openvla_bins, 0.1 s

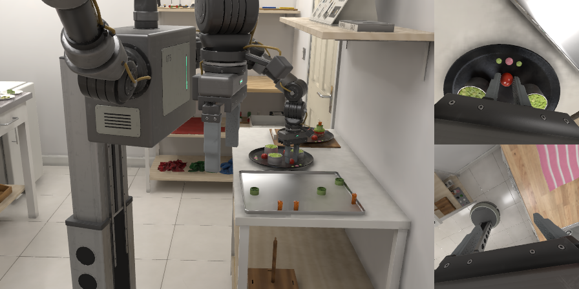R 9 9 693, -2 95 30, -25 29 -92, 110. L 301 61 1853, -2 95 30, -90 12 -42, 26. Base. Camera 1521, 2 -95 -30

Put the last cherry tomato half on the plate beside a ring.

128 128 128 128 128 128 255 128 128 128 128 128 128 84 128 128 128
